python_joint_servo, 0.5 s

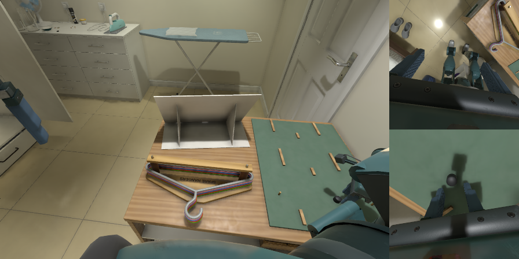R joints 84 106 -132 86 -84 43 -52, 155 -633 48, -1 -1 -100, 49 -87 0, 38. L joints 122 44 -96 111 118 -97 67, 380 165 445, 0 0 -100, 0 -100 0, 110. Torso joints 466. Base. Head -24 43. Camera 105 -34 639, 67 -30 -68, -41 -91 0
right.servo_j([1.462, 1.852, -2.299, 1.504, -1.469, 0.752, -0.916])
right.gripper.move(0.038)
left.servo_j([2.137, 0.776, -1.673, 1.941, 2.053, -1.700, 1.177])
left.gripper.move(0.110)
torso.move(0.466)
base.move(0.000, 0.000, 0.000)
head.move(-0.420, 0.752)

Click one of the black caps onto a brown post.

right.servo_j([1.313, 1.729, -2.293, 1.453, -1.349, 0.622, -0.917])
head.move(-0.418, 0.752)
